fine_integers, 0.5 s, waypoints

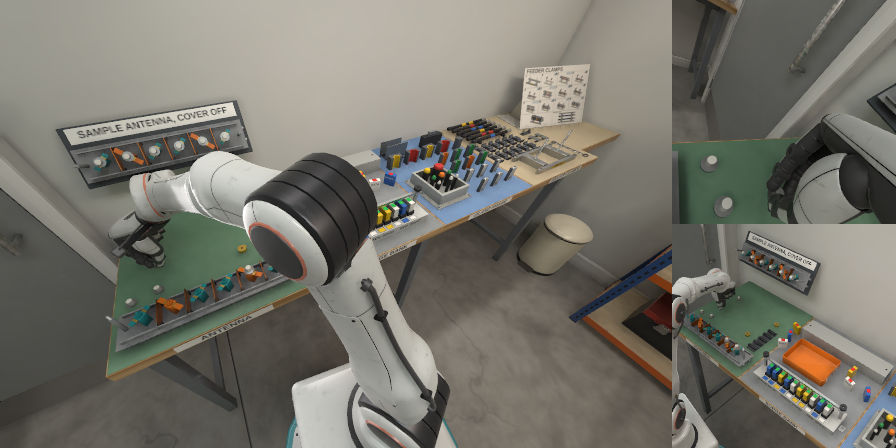R 563 472 59, 4 6 -100, 58 81 7, 1, tips 22 54 176, 34 75 178, 9 78 178, -14 57 86, -30 57 78. Base. Camera 19 132 611, 67 -23 -71, -32 -95 0
56296,47194,5883,9524,29704,1038,149,2164,5360,17591,3411,7469,17785,884,7809,17771,-1362,5743,8621,-2957,5707,7777,0,0,0

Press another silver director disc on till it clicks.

49908,38319,11128,10448,29311,948,0,2243,6202,17319,3287,7034,17620,872,7407,17582,-1456,5892,8103,-3027,5905,7223,-8,18,0
